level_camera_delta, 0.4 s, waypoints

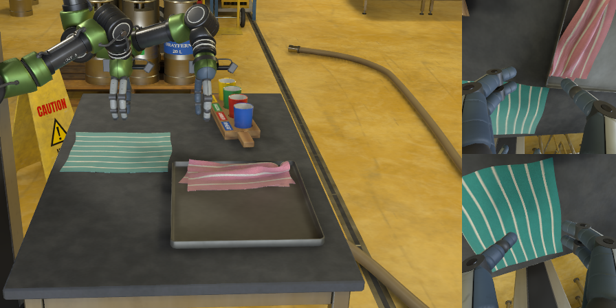R -263 593 1627, 3 98 -18, -7 -17 -98, 63, tips 0 -41 146, 12 39 147, -12 39 147. L -54 594 1636, 0 99 -16, 17 -15 -97, 64, tips 0 41 146, 12 -40 146, -12 -40 147. Base. Camera 729, 1 40 92, 100 -2 0

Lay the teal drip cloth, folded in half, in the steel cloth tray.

R368524549518489504501t500500500i500500500m500500500 L366523544519516499501t500500500i500499500m500499500 B500500500
